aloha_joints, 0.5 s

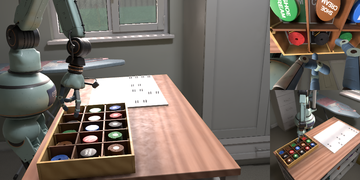R joints 44 33 121 -21 32 93, 231 -313 94, -26 -9 -96, -44 -87 20, 56, tips 0 28 103, 60 34 147, -8 5 147. Torso joints 314. Base. Camera 441 -1333 475, 6 95 -30, 100 -8 -4
[0.761, 0.578, 2.109, -0.361, 0.550, 1.621, 0.39, 0.000, 0.028, 0.103, 0.060, 0.034, 0.147, -0.008, 0.005, 0.147, 0.314, 0.000, 0.000, 0.000]

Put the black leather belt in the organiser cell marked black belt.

[0.910, 0.573, 2.069, 0.074, 0.640, 1.080, 0.39, 0.000, 0.028, 0.102, 0.060, 0.035, 0.147, -0.008, 0.005, 0.147, 0.314, 0.000, 0.000, 0.000]
